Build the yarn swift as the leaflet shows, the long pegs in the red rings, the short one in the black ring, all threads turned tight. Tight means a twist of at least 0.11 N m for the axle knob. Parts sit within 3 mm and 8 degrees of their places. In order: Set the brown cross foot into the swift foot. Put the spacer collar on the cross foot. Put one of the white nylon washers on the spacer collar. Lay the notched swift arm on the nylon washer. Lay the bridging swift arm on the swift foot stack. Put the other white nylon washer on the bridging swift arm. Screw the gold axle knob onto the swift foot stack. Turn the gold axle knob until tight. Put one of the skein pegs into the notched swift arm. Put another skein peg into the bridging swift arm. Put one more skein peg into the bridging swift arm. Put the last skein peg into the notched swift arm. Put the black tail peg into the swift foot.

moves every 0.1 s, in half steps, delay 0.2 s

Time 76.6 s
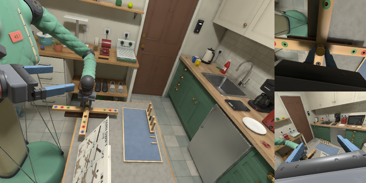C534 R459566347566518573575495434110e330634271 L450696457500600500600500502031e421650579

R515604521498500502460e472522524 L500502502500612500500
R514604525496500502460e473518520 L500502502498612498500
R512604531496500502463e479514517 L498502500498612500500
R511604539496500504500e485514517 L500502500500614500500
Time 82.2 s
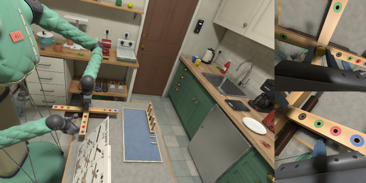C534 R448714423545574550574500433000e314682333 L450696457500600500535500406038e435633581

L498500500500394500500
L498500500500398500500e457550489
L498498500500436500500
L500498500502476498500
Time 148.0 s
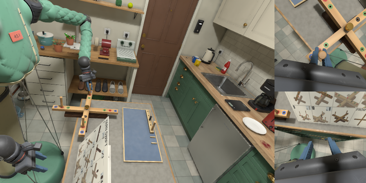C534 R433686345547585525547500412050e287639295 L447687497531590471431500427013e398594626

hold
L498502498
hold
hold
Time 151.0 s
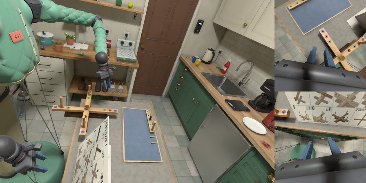C534 R433686345547585525547500412050e286639295 L481665483532591473436500423026e426586613

L599504453500492498500e568506435
L603506453500492498500e566508431
L601510455500492500500e561510430
L599510455500492498500e557510430
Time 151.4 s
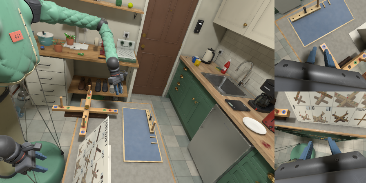C534 R433686345547585525547500412050e286639295 L505666472535590475441500419026e441588600

L597512455498492498500
L597514455498492498500
L601516453500492498500
L597518455500494498500e550514414
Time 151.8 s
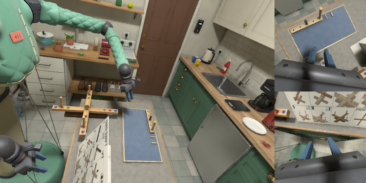C534 R433686345547585525547500412050e286639295 L527669462536590476446500416026e453590586

L595520456500492498500e546512413
L595522456500492498500
L595524456500492498500
L591530458500492498500
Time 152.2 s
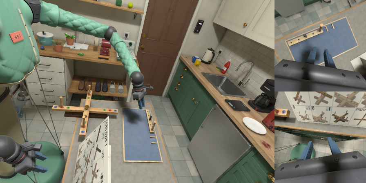C534 R433686345547585525547500412050e286639295 L546673453537590478449499414026e464593569

L584534460500492498500
L562534470
L537530481500496498500
L514518495
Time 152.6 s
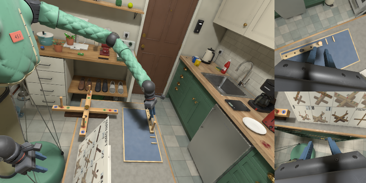C534 R433686345547585525547500412050e286639295 L569680442538590480455499411026e471598549

hold
hold
hold
L498498502
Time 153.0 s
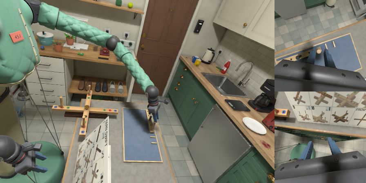C534 R433686345547585525547500412050e286639295 L574685440539590481457500410026e473601543

hold
L498498502
L498498504
hold
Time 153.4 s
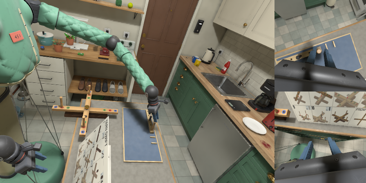C534 R433686345547585525547500412050e286639295 L574685440539590481457500410026e473601543

L498496504
hold
hold
L498524502
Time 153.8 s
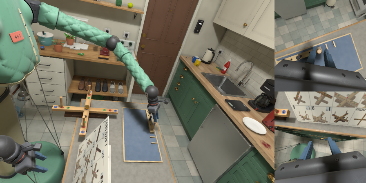C534 R433686345547585525547500412050e286639295 L575685440539590481457500410026e473601543

L498552502e500528472
L496572502e498534468
L498566500e496538466
L496558502
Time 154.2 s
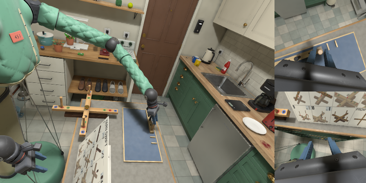C534 R433686345547585525547500412050e286639295 L575691440539590481457500410026e472603541

L496540502
L496518502
hold
hold
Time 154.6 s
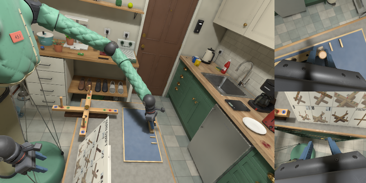C534 R433686345547585525547500412050e286639295 L574704440539590481457500410026e471610538

L498496502500500500474
hold
hold
hold
hold
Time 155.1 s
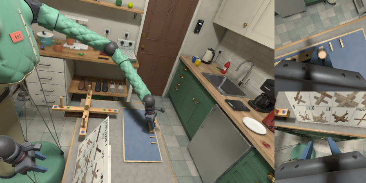C534 R433686345547585525547500412050e286639295 L575704440539590481457500410013e471610537

hold
hold
hold
L496494502
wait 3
L498474502
L498452502
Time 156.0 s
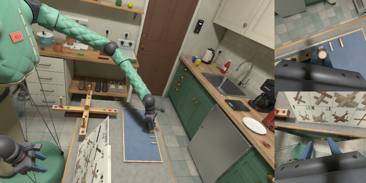C534 R433686345547585525547500412050e286639295 L574704440539590481457500410013e471610537

L498440502
L492444503
L482442505
L467444510
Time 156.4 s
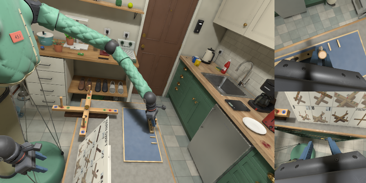C534 R433686345547585525547500412050e286639295 L575698440539590481457500410013e472606540

L439454518
L416466526e484482561
L400476531e478486568
L400482529e476494562
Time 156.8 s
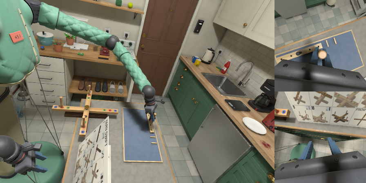C534 R433686345547585525547500412050e286639295 L568686442539590481457500410013e471601549

L398492529e474500558
L396494531e472502556
L398496529e470504554
L394498529e467508552
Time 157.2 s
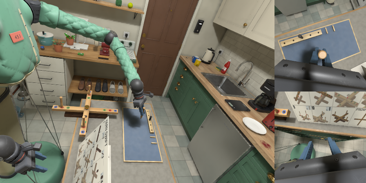C534 R433686345547585525547500412050e286639295 L547682448540590481457500410013e465598564

L398500529e467508550
L396500531e467506548
L398502529500502500500e467508544
L396506529e465510544
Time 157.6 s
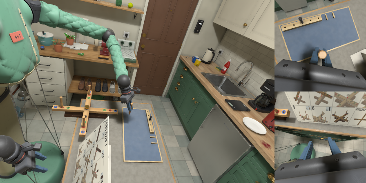C534 R433686345547585525547500412050e286639295 L525681453540590481457500410013e457599577

L400508529e465514540
L408508526e466514536
L427510521
L451510515
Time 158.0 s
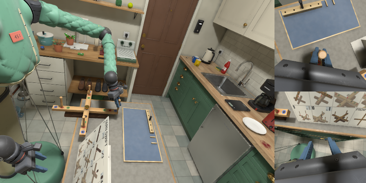C534 R433686345547585525547500412050e286639295 L506682458540590481456500410013e449601587

L472506508
hold
hold
hold
